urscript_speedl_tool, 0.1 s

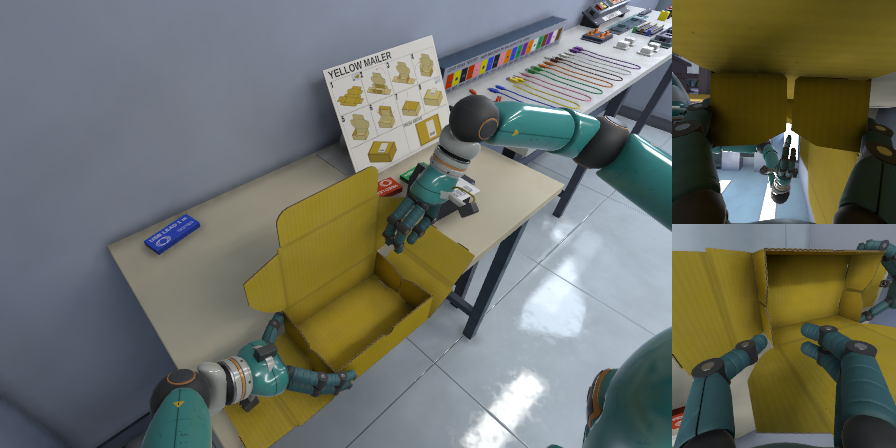R 126 500 494, -36 91 -19, -69 -39 -61, 37, tips 0 -28 145, 12 26 146, -12 27 146. L -29 597 337, 70 43 57, -63 0 78, 126, tips 0 87 137, 12 -76 145, -12 -77 143. Base. Camera 1444, 0 68 73, 100 0 0

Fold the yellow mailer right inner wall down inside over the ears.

speedl(in_tool([-0.139, -0.098, -0.055, -0.48, -0.27, 0.21]), a=5) # right
rq_move(180) # right
set_thumb([0.000, 0.000, 0.000]) # right
set_index([0.000, 0.000, 0.000]) # right
set_middle([0.000, 0.000, 0.000]) # right
speedl(in_tool([0.000, 0.000, 0.000, 0.00, 0.00, 0.00]), a=5) # left
rq_move(0) # left
set_thumb([0.000, 0.000, 0.000]) # left
set_index([0.000, 0.000, 0.000]) # left
set_middle([0.000, 0.000, 0.000]) # left
set_base([0.000, 0.000, 0.00])
